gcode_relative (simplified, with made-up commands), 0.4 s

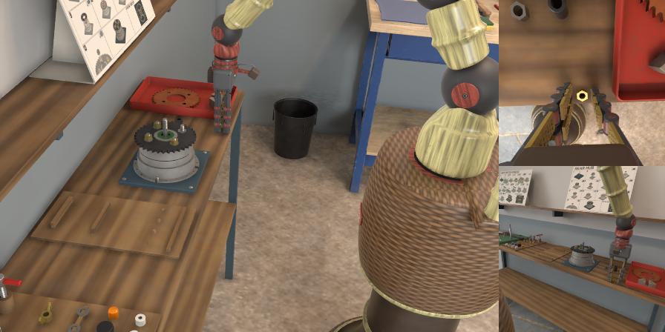R 582 -250 22, 0 0 -100, -1 -100 0, 30. Base. Camera 373 1166 800, 7 -84 -54, -99 -12 6

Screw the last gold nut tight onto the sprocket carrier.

G91 G1 X0.0 Y0.0 Z0.0 A0.0 B0.0 C0.0 S11.0
